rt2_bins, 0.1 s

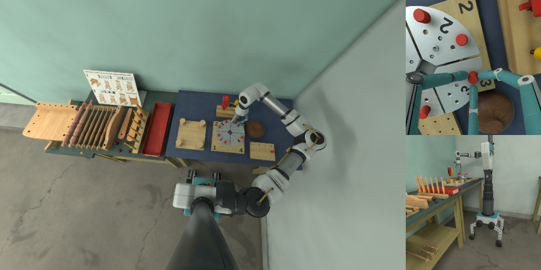R 536 -191 967, 0 0 -100, 71 -71 0, 19, tips 0 -16 198, 13 8 199, -14 8 199. Base. Camera 65 -2 1851, 36 4 -93, 11 -99 0

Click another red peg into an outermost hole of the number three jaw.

0 122 118 130 128 128 128 201 128 128 128 128 128 128 128 128 128 128 128 128
